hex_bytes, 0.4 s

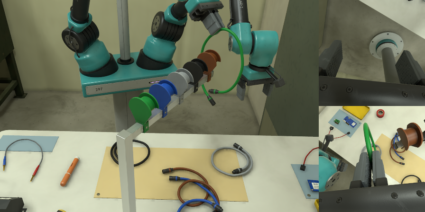R 166 324 887, 45 64 -63, -75 -11 -65, 7. L 341 594 968, 0 100 0, -96 0 -27, 94. Camera 758, 0 56 83, 100 -1 0

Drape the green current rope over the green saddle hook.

8FC7DD7A683489C716FF3800800800800800800000
